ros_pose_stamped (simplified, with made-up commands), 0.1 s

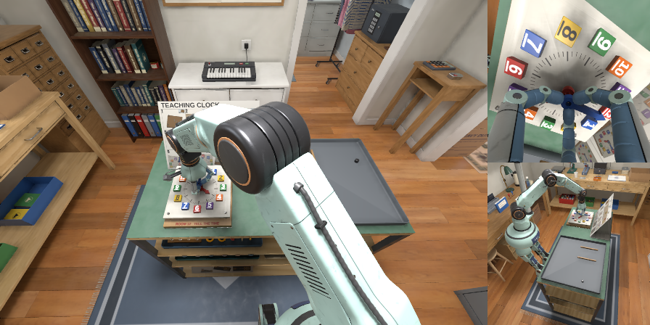R 455 383 79, 1 0 -100, 100 1 1, 16, tips 0 -17 132, 14 7 131, -14 8 132. Base. Head 0 50. Camera 47 210 702, 64 0 -77, 0 -100 0
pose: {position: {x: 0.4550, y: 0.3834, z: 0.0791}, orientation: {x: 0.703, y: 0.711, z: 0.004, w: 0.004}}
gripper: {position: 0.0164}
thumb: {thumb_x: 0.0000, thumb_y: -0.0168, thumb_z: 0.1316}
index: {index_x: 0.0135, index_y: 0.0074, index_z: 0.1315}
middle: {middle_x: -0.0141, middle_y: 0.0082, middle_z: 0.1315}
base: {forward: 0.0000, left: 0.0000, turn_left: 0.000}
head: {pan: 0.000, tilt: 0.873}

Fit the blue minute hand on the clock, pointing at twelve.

pose: {position: {x: 0.4550, y: 0.3834, z: 0.0771}, orientation: {x: 0.703, y: 0.711, z: 0.005, w: 0.004}}
gripper: {position: 0.0019}
thumb: {thumb_x: 0.0000, thumb_y: -0.0129, thumb_z: 0.1291}
index: {index_x: 0.0058, index_y: 0.0036, index_z: 0.1267}
middle: {middle_x: -0.0069, middle_y: 0.0043, middle_z: 0.1270}
head: {pan: 0.002, tilt: 0.873}
